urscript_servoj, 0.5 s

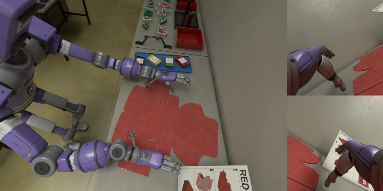R joints 83 29 -35 72 -11 -35 55, 801 -267 849, 70 -11 -71, 70 -11 71, 96, tips 15 -12 123, 21 106 124, 4 106 125, -13 107 122. L joints 93 14 -34 43 -2 -3 37, 862 166 854, 79 -13 -60, -59 9 -80, 96, tips 15 12 123, 21 -106 124, 4 -106 125, -13 -107 122. Torso joints 278. Base. Camera 674 -378 1528, -2 55 -83, 99 13 6
servoj([1.4463, 0.5009, -0.6088, 1.2625, -0.1900, -0.6144, 0.9539]) # right
rq_move(0) # right
set_thumb([0.015, -0.012, 0.123]) # right
set_index([0.021, 0.106, 0.124]) # right
set_middle([0.004, 0.106, 0.125]) # right
set_ring([-0.013, 0.107, 0.122]) # right
servoj([1.6172, 0.2467, -0.5848, 0.7524, -0.0371, -0.0524, 0.6490]) # left
rq_move(0) # left
set_thumb([0.015, 0.012, 0.123]) # left
set_index([0.021, -0.106, 0.124]) # left
set_middle([0.004, -0.106, 0.125]) # left
set_ring([-0.013, -0.107, 0.122]) # left
set_torso([0.278])
set_base([0.000, 0.000, 0.0000])

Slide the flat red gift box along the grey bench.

servoj([1.4390, 0.4955, -0.6044, 1.2553, -0.2019, -0.6064, 0.9593]) # right
servoj([1.6156, 0.2335, -0.5673, 0.7325, -0.0491, -0.0393, 0.6404]) # left
set_base([0.000, 0.000, -0.0003])
